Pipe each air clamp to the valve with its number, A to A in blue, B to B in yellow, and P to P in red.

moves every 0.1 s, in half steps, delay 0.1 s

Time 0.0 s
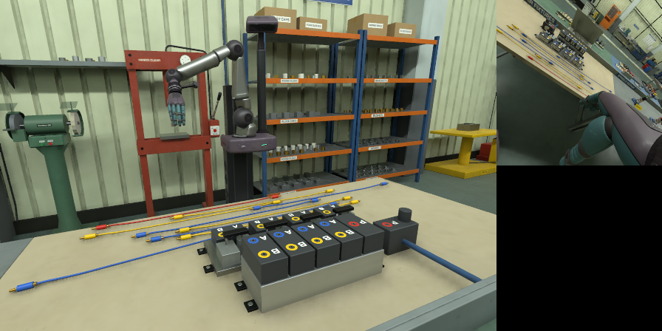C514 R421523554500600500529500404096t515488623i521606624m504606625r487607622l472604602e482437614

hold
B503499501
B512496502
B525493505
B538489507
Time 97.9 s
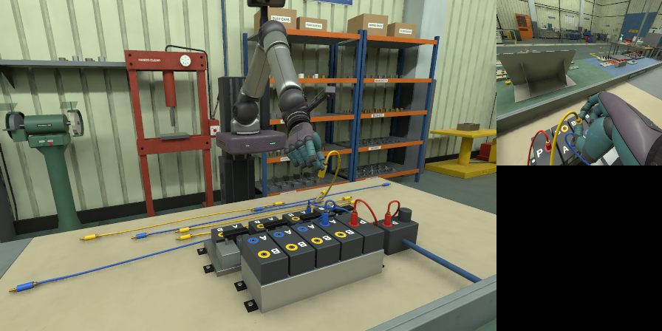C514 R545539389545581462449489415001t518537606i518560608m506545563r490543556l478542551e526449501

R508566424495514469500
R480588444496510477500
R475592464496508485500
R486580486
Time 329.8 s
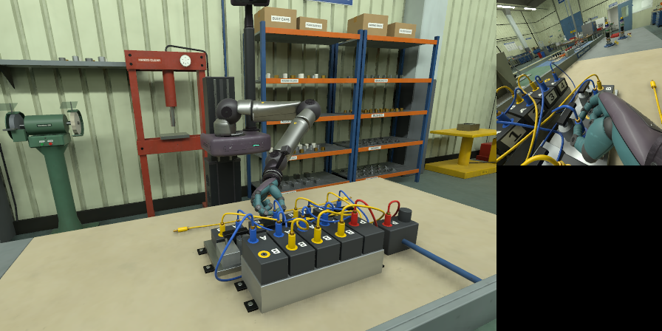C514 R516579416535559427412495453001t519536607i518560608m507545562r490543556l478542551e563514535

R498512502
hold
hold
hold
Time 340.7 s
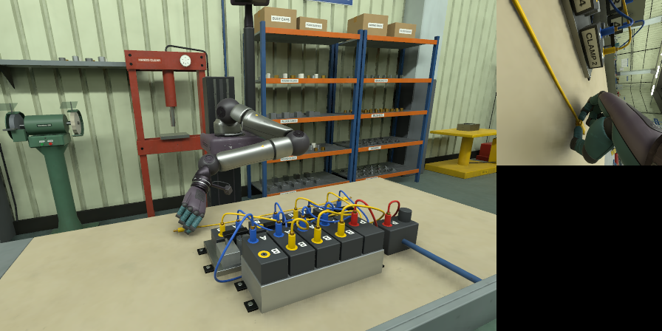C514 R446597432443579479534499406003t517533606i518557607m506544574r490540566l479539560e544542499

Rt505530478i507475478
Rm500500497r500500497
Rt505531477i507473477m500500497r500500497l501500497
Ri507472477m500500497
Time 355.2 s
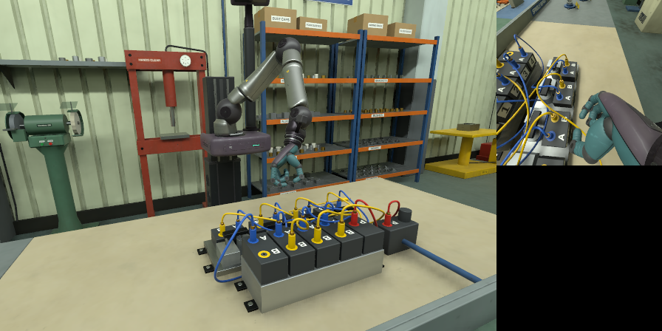C514 R533566443530587460405530494010t517529607i517565608m506544574r490540566l479540559e538452531

R558508543536528487500
R558508543536528487500
R558510545537528485500
R556510545537530485500
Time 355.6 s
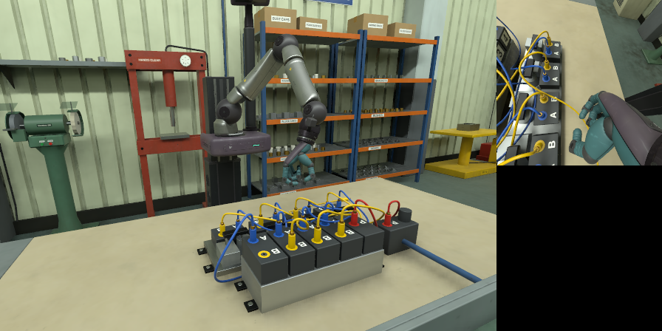C514 R544568452531592475409536519010t517529607i517565608m506544574r490540566l479540559e536451525

R556510543537530485500
R556508543536530487500
R558508543536528487500
R556508543536528487500
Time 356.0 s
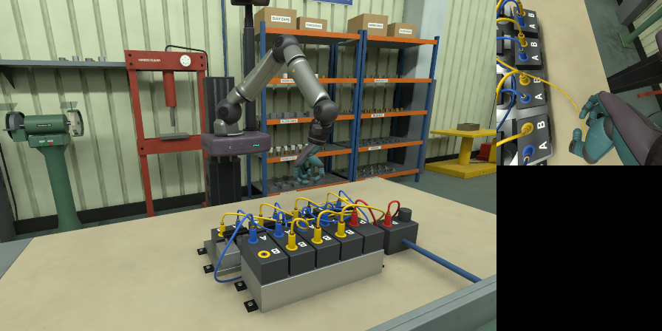C514 R553569459534593487416536540010t517529607i517565608m506544574r490540566l479540559e535454519

R556510543537528485500
R556508543537530485500
R556510543536530487500
R558508543536530487500
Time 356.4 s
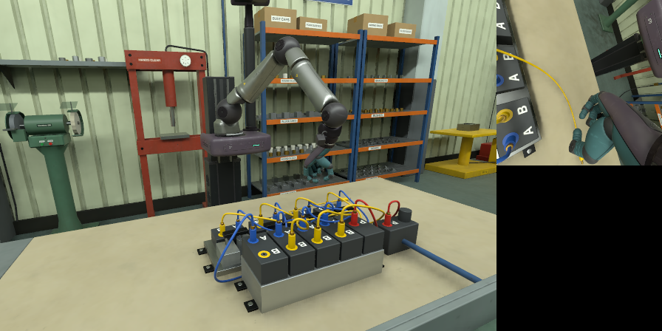C514 R563571466540592500427532561010t517529607i517565608m506544574r490540566l479540559e536457513

R558510543536528487500
R556508543535528485500
R556510543535528485500
R554512543537530485500
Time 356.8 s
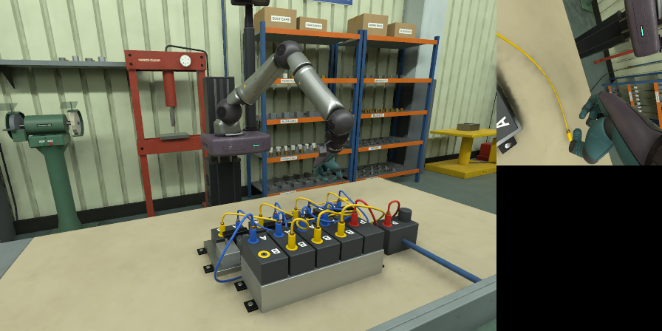C514 R574573474547587511441522577010t517529607i517565608m506544574r490540566l479540559e536462506

R554516543537530485500
R554520543537530485500
R554526543534528487500
R553542540530524488500
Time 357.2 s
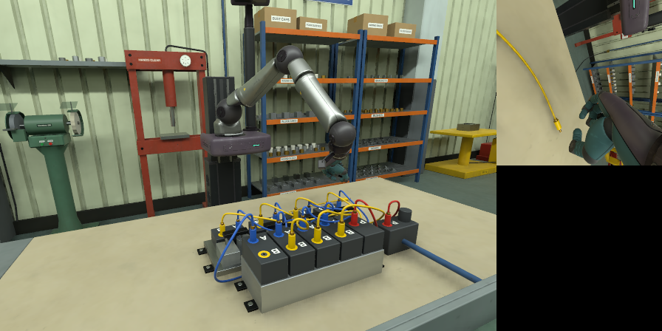C514 R584576481556580520456509589010t517529607i517565608m506544574r490540566l479540559e536468500

R545558535524520491500
R531562525
R514554514507506497500
R503534505
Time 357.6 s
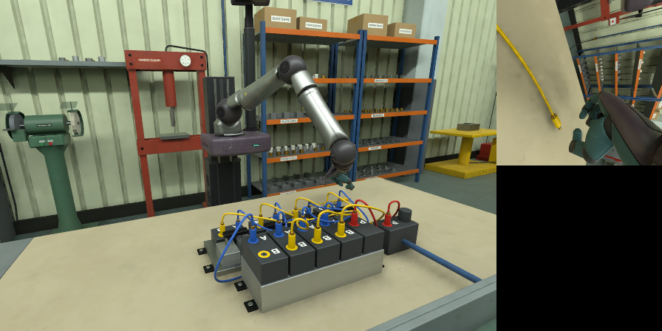C514 R590585486561576523464500593010t517529607i517565608m506544574r490540566l479540559e538477495

hold
hold
hold
hold
R490514497501506494500
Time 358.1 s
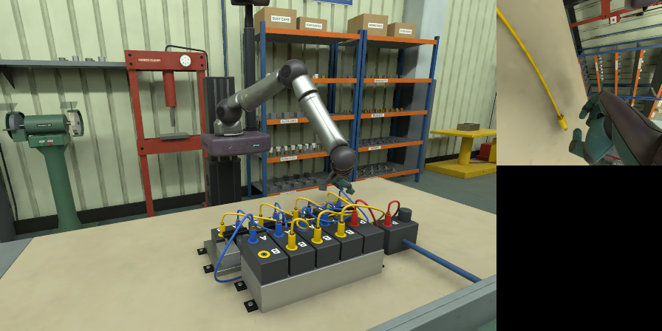C514 R590587486561576523464500593010t517529607i517565608m506544574r490540566l479540559e538479495

R485528494503512490500
R483540493504516486500
R487542494504516488500
R492536497
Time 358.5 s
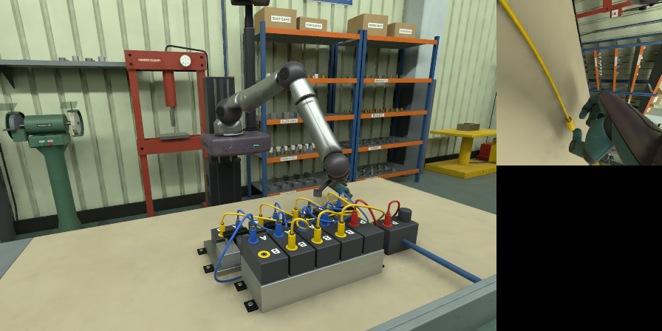C514 R589593485567571520472500596010t517529607i517565608m506544574r490540566l479540559e536482490

R494528499e503526490
R498516500e506516499
Re506510501
Rt501500500
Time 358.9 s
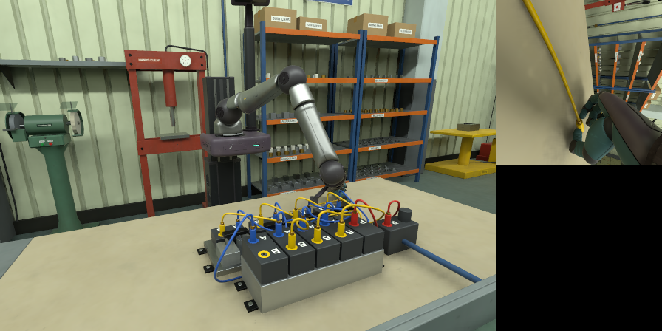C514 R589596484569570519474500596010t517530607i518565608m506544574r490540566l479540559e537484489

hold
hold
Rt501505500i501495500
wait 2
Ri500495500
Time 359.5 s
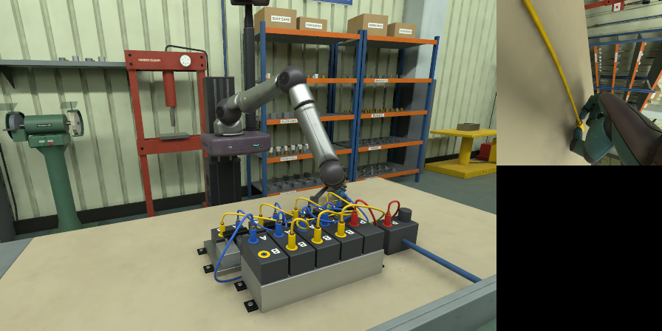C514 R589596485569570519474500596005t517533606i518562607m506544574r490540566l479540559e537484490

hold
Rt500497500i500496500
Rt502509495i502490495m500500499r500500499l500500499
Rt503521487i504480487m500500497r500500497l500500497
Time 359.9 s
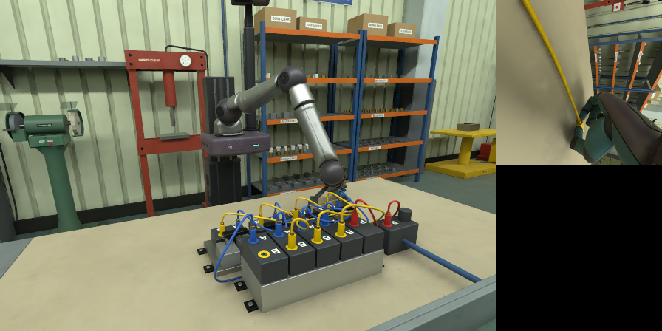C514 R589596485569570519474500596004t517533606i518560607m506544574r490540566l479540559e537484490

Rt505529479i506475480
Ri506475479m500500497r500500497
Rt505530477i506473478m500500497r500500497l501501498
Rm500500497l501501498
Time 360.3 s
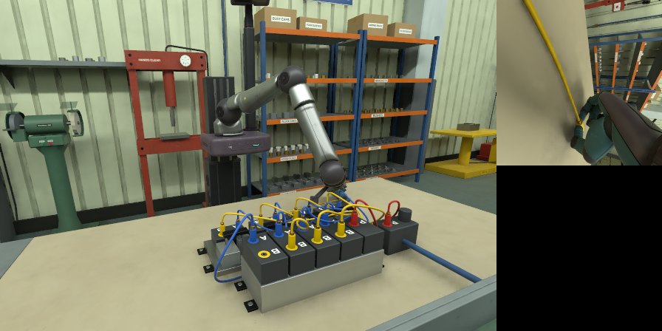C514 R589596484569570519474500596001t517535606i519559607m506544571r490540563l479540556e537484490

Rm500500497r500500497l500501498
hold
R496500501t505528477i507471477m500500497r500501497l500500498
R496496501
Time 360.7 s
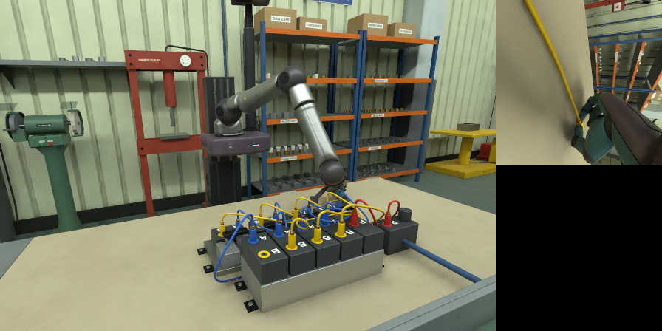C514 R589596484569570518474500596001t517536606i518560607m506544567r490540559l479541554e537484490

R495488503m500500497r500501498l500501498
R495476503
R498458502t503525480i506474480m500501498r499501498l500501498
R496442499496496499500t502522484i505477484m500501497r500501497
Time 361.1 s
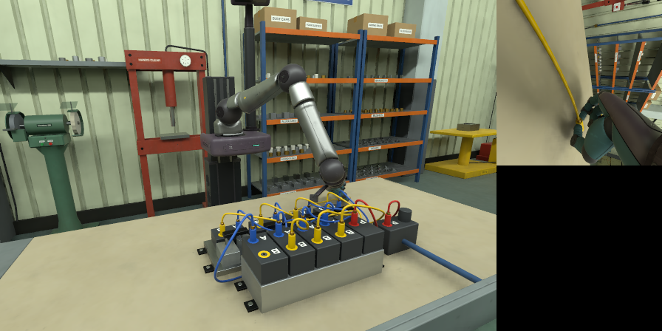C514 R588593484568571519474500596001t519536606i518560608m506544564r490541557l478542552e536481490

R495434495490490500500t500518487i504480487l500501498
R493436495479480503500t500514490i503484490m500501498r500501498
R491442493473474506500t500513491i503485491r499502500
R491448491467470507500
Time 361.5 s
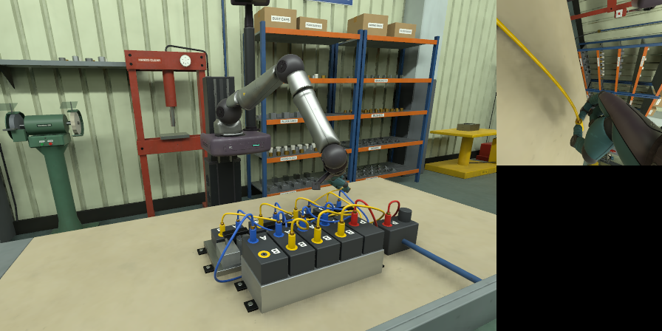C514 R588583483566573518465509593002t519535606i519559608m506545561r490543554l478543550e535472496

R490452488467470507500m500500501l500499501
R488454488465470507500
R486456488467470507500
R486456486465470507500
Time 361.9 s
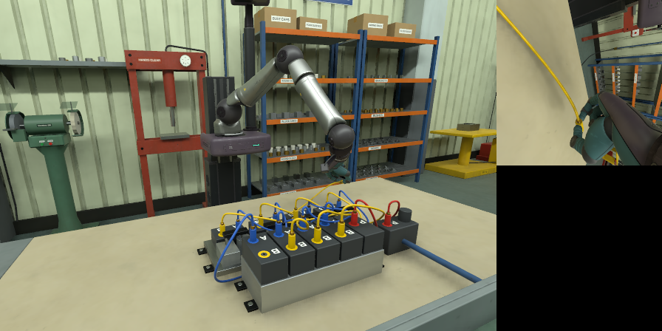C514 R585575481559579513447526581002t519535606i518559607m506545562r490544555l478542551e536464504

R484456483469472507500
R483452481473476506500
R482458483481482505500
R487472490
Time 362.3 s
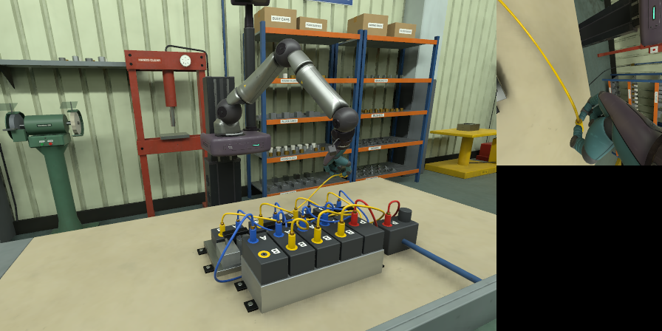C514 R583568478556583509437535569002t519535606i518558607m506546562r490544555l477542551e535457511

hold
hold
hold
R485480490498498500500
R469458475494494501500
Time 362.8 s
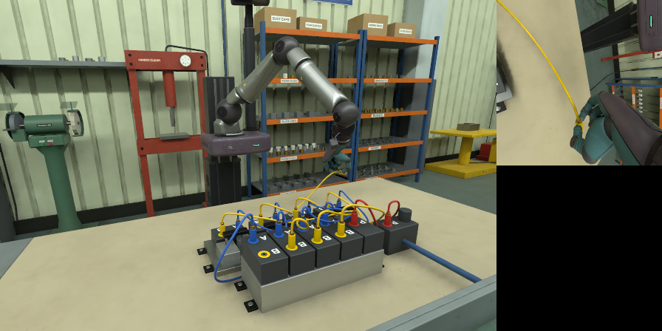C514 R582567477555583509435536567002t519535606i518558607m506546562r490544555l477542551e535456512

R452432458485486504500e477464521
R439416448475478504500e471456532
R432408443469472507500
R428404439465468507500t500518489i504483489m500500501r500499500
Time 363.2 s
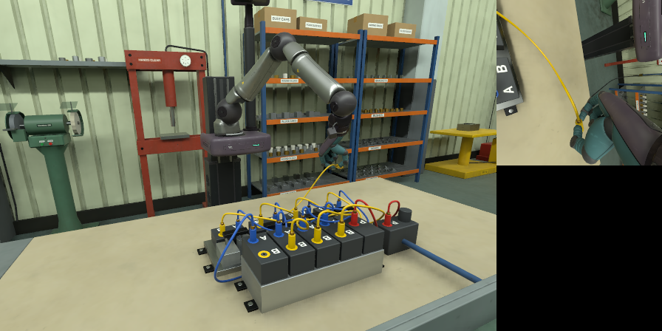C514 R575556470553585505429541558002t519535606i518558607m506546562r490544555l477542551e530449517

R427402436464468509500t501521486i505480486
R427402434464466509500t501524484i505478484
R428408430464466509500t502526481i506476481
R427416422462466508500t503528478i507473478
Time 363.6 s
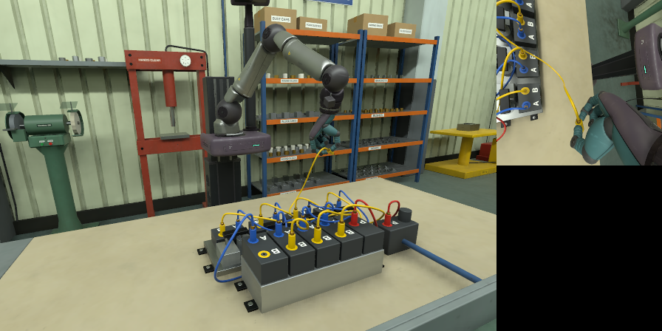C514 R563540459549587497418547534002t518535606i518559608m506546563r490543555l478542551e522441523

R429430408462468508500t504529476i507472476
R428446398462468508500t504530476i507471476
R434464389462468508500
R437478383462466508500
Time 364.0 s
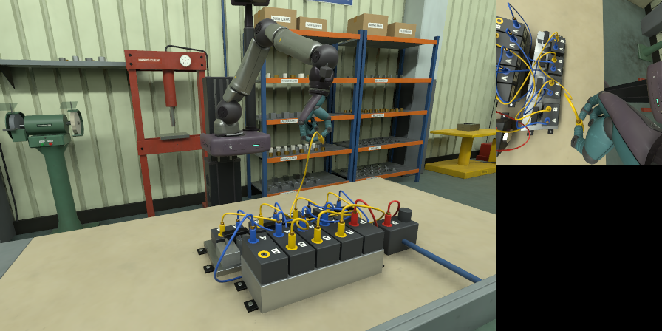C514 R551529443546588488412547508002t517536606i518559608m506546563r490543555l478542551e517438524

R442492378462466508500
R444504376462466508500
R446510375462468508500i507470474
R446514375462468508500
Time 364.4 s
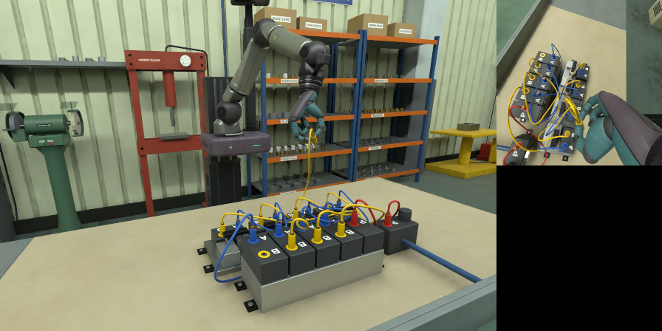C514 R542528422545586479411542480001t517536607i518560608m506546563r490543555l478542551e517440518

R448514373463468506500
R446514373463466506500
R446516375463466506500
R444520376462466508500
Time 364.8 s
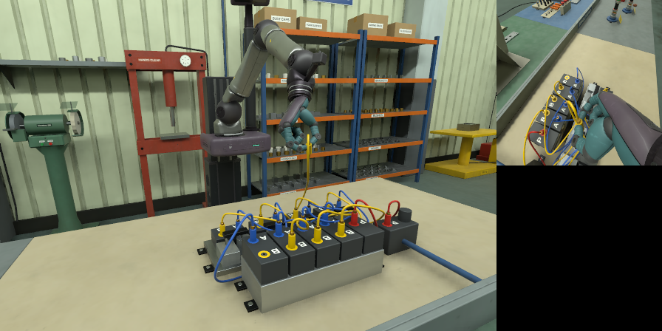C514 R532531398547583469417529453001t517536607i519560608m506546563r490543555l478542551e516444508

R439528380462468508500
R435534383463468506500
R429546392463468506500
R422556399463468504500
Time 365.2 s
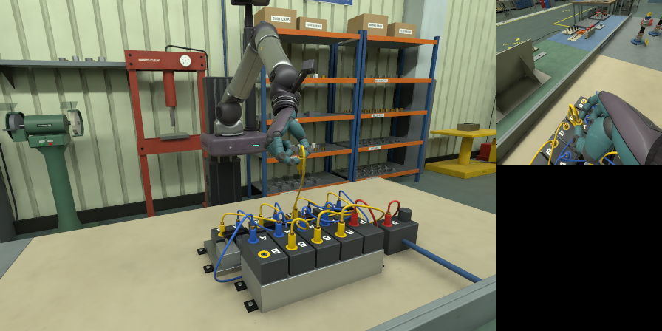C514 R524535380549579463426516435001t517536607i519560608m506546563r490543555l478542551e510450495

R418568411463468506500
R417576421465468505500
R425584434471476504500
R437586448482484501500
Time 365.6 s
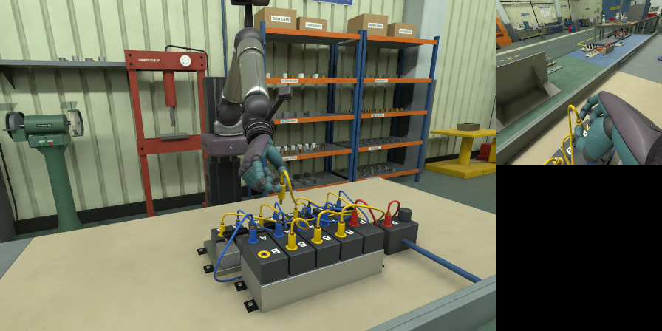C514 R511546364553573457439498421001t517536607i519560608m506546563r490543555l478542551e492459478

R458578467490494499500
R478564485
R493538495t504526479i506472478m500500499r500501500
R498518500t504524482i505474482m500500498r500501498l500501499
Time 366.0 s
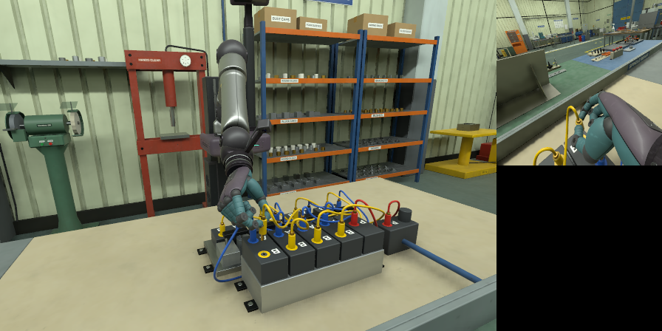C514 R505558358555570455443493418001t517536607i519559608m506546563r490543555l478542551e486468471

Rt503521486i504478486m500501497l500501498
Rt502517489i503481489m500500498r500501499l500501499
Rt502517489i503482489m500500501l501500500
hold
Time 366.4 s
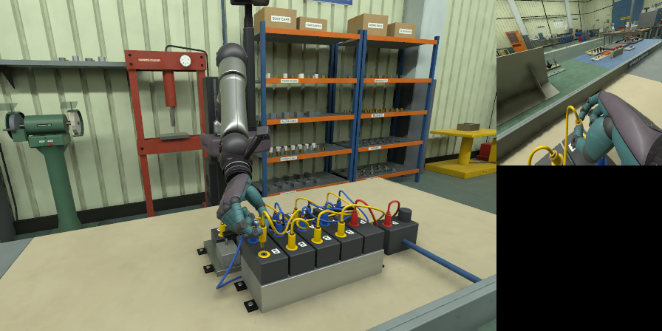C514 R504560358555570455443493418002t517535607i519558609m506546560r490544554l477543549e486469471

Rr500500501l501499501
hold
R499500504
hold
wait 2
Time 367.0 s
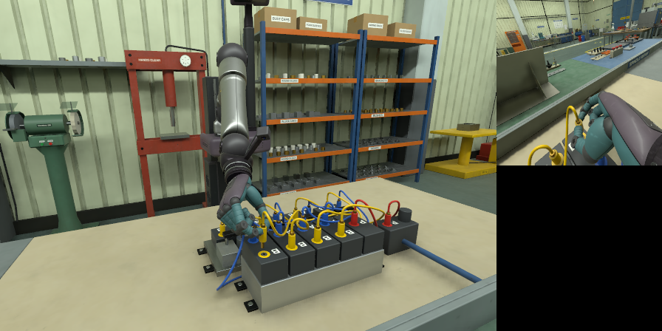C514 R505560358555570455443493418002t517535607i519558609m506546562r490544555l478542550e486469471

R502508500500502498500
R504516501503504496500
R504522501
R502518500503502496500
R500514502
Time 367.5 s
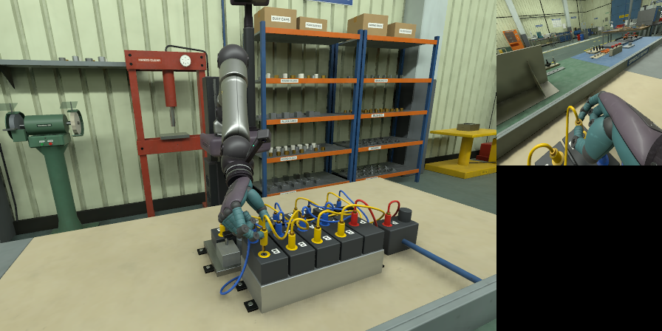C514 R505562358556570455441495419002t517535607i519558609m506546562r490544555l478542550e487470470

R500512502t503521487i504480486m500499501r500499501
R500510502500502500500t503524484i504477484
Rt504526481i505475481
Rt504529478i506473478
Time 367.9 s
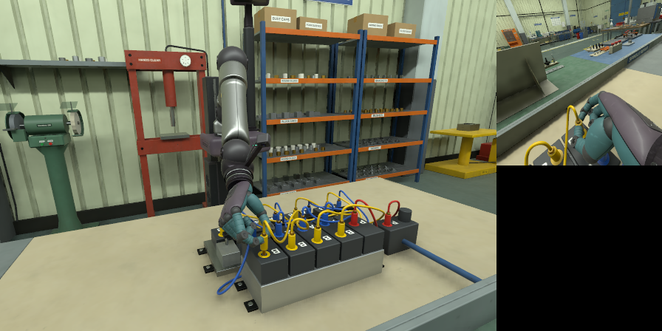C514 R505564358556570456441496419002t517535607i519558609m506545563r490543555l478542550e487471469

Rt505531475i507471475
Rt505532473i507470473
hold
R500504502
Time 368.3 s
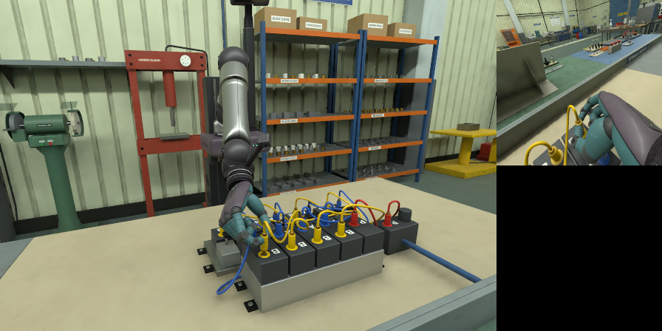C514 R505564358556570456441496420001t518536607i518559609m506545563r490543555l478542550e487471469

R499506504e509506497
R499510506e510508498
R499512506e509508497
R499514504e507510495
